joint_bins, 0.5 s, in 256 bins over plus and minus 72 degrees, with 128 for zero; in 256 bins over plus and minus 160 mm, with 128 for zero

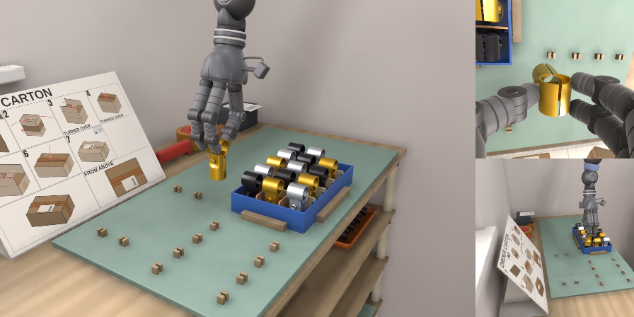R joints 14 121 -64 116 -22 9 94, 376 -804 188, 24 3 -97, 96 13 24, 28, tips 0 -25 176, 15 25 178, -15 25 178. Torso joints 876. Base. Camera 949 -264 470, -70 -60 -38, -65 76 -1

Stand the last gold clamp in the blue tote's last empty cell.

134 142 99 145 147 122 118 22 128 128 128 128 128 128 128 128 128 129 128 128 128
